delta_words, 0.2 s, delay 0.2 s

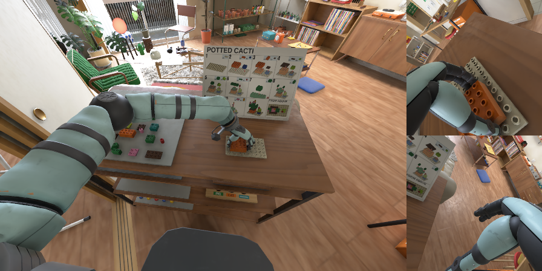R 410 121 251, -4 100 -7, 53 8 85, 81, tips 13 -10 103, 18 89 104, 3 90 105. L 135 470 321, 0 100 -1, -99 0 13, 62, tips 13 1 104, 20 -73 105, 5 -73 105. Base. Head 7 43. Camera 495, -1 78 63, 100 2 0

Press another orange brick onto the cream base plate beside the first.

R right 0 tipaway 0t500500500 L left 5 up 25 away 2 ccw 1 open 11t500504500i500493500m500493500 E500500
